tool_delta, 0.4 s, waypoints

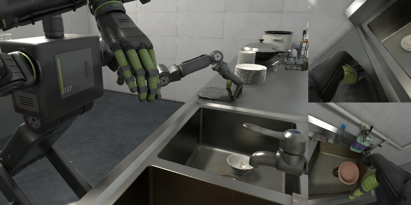R -36 140 460, 0 100 0, 61 0 -79, 96, tips 15 -12 123, 21 106 124, 4 106 125, -13 107 122, -28 104 102. L 402 423 1184, 2 100 0, -92 2 39, 0, tips 14 -38 125, 21 -51 126, 5 -50 126, -13 -47 121, -27 -49 110. Camera 1248, 0 35 94, 100 1 0

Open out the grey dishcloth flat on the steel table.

R499500500500500500500 L500512483500500500501t507456474i497527486m500514492r500500500l500500500
